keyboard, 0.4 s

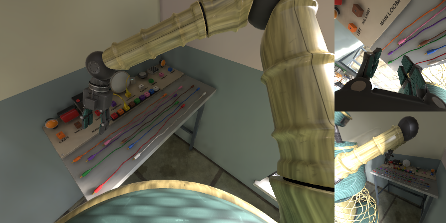R -278 431 326, -30 89 -34, 95 23 -23, 54. Base. Camera 567, 0 74 68, 100 0 0

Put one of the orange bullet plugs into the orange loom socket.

> a41 f17 s34 k14 e9
